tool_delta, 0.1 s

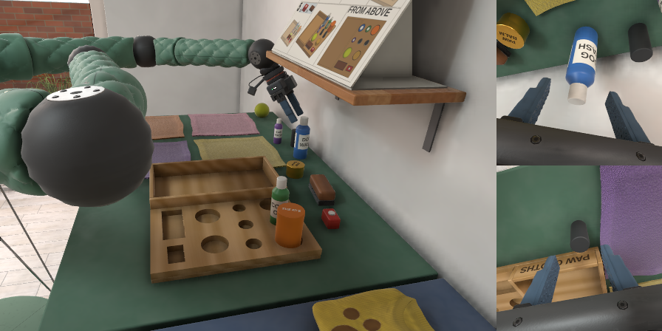R -300 354 783, 20 98 5, -25 0 97, 54. L 162 321 1027, 54 82 -20, 35 0 94, 71. Base. Camera 460, 2 44 90, 100 -4 0

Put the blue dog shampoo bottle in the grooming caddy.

R500500500500500500500 L500500523500500500500 B500500500
